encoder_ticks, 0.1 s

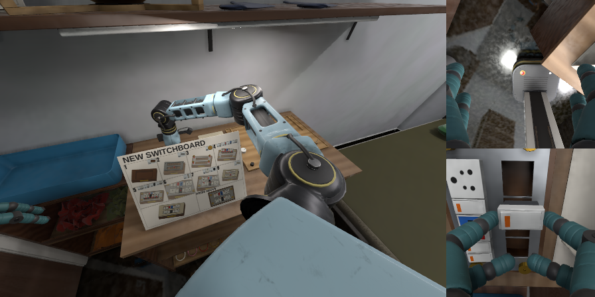R joints 89 49 -104 76 -88 75 61, 556 -325 109, 3 -1 -100, -82 58 -3, 41, tips 19 -28 132, 19 29 131, -19 14 109, -19 -13 109. L joints 117 30 -114 85 -66 83 -42, 522 142 271, 0 0 -100, 0 -100 0, 112, tips 19 66 131, 19 -66 131, -19 -66 131, -19 66 131. Torso joints 705. Base. Head -54 46. Camera 101 -67 626, 40 -57 -72, -81 -58 0
3061,2611,869,2909,1044,2896,2748,41,19,-28,132,19,29,131,-19,14,109,-19,-13,109,3382,2391,750,3013,1299,2996,1573,112,19,66,131,19,-66,131,-19,-66,131,-19,66,131,705,0,0,2048,1429,2569

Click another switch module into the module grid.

3056,2590,875,2873,1055,2900,2733,26,19,-24,131,19,22,130,-19,14,109,-19,-13,109,3382,2391,750,3013,1299,2996,1573,112,19,66,131,19,-66,131,-19,-66,131,-19,66,131,705,0,0,2048,1431,2569
